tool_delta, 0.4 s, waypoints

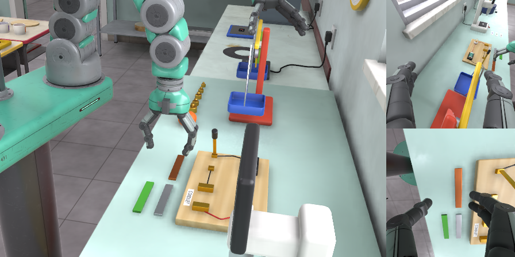R -34 510 908, 0 100 0, 99 0 -17, 70, tips 0 -44 145, 12 43 146, -12 43 146. L 244 291 1185, 20 58 -79, -97 2 -23, 126, tips 0 75 145, 12 -74 147, -12 -74 147. Camera 574, 2 45 89, 100 -5 0

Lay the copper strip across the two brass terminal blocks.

R504497501500500501499t500501500i500500500m500500500 L500500500
